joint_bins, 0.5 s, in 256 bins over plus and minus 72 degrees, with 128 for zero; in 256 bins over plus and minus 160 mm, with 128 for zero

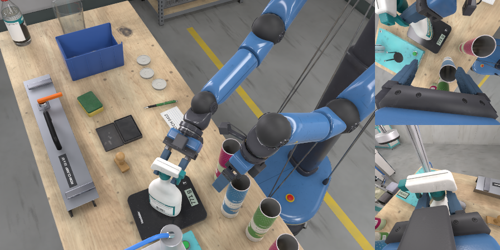R joints -23 52 30 24 -20 -27, 821 128 1123, 76 47 -44, 53 -85 0, 43. L joints 4 39 83 9 -108 106, 675 220 1153, 23 -13 -96, -94 -28 -18, 94. Torso joints 831. Camera 1016 523 1955, -32 -50 -80, -88 47 5

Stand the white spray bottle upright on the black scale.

129 110 162 117 113 140 118 128 128 128 128 128 128 255 128
